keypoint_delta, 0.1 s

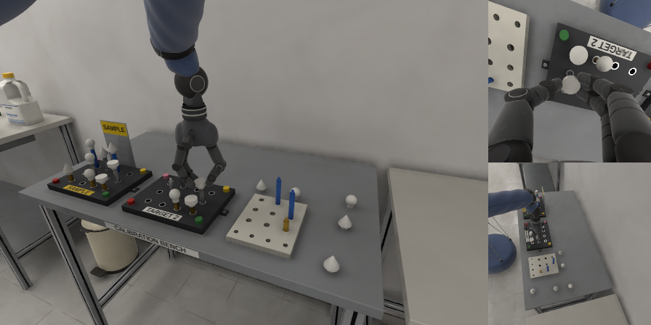R -128 365 623, -1 100 1, -99 -1 17, 24, tips 0 -24 176, 15 22 178, -15 23 178. Base. Camera 462, -1 45 89, 100 2 0

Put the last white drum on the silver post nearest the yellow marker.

R500500500504501500495501501t500498500i500502500m500501500 B500500500
